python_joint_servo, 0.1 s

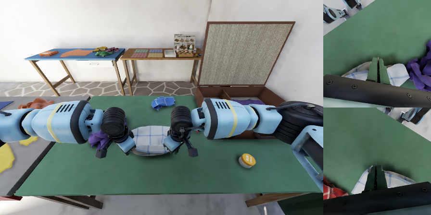R joints 105 25 -97 110 -98 83 -134, 408 -63 903, -1 1 -100, -64 77 1, 2. L joints 107 41 -101 118 81 -80 37, 406 156 901, 0 0 -100, 66 75 0, 2. Torso joints 453. Base. Head 0 41. Camera 169 0 1376, 75 0 -66, 0 -100 0
right.servo_j([1.825, 0.439, -1.691, 1.926, -1.713, 1.443, -2.339])
right.gripper.move(0.002)
left.servo_j([1.875, 0.710, -1.762, 2.067, 1.422, -1.388, 0.652])
left.gripper.move(0.002)
torso.move(0.453)
base.move(0.000, 0.000, 0.000)
head.move(-0.001, 0.722)

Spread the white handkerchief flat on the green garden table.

right.servo_j([1.785, 0.444, -1.729, 1.995, -1.779, 1.419, -2.308])
right.gripper.move(0.005)
left.servo_j([1.824, 0.724, -1.792, 2.130, 1.353, -1.361, 0.686])
head.move(-0.001, 0.724)
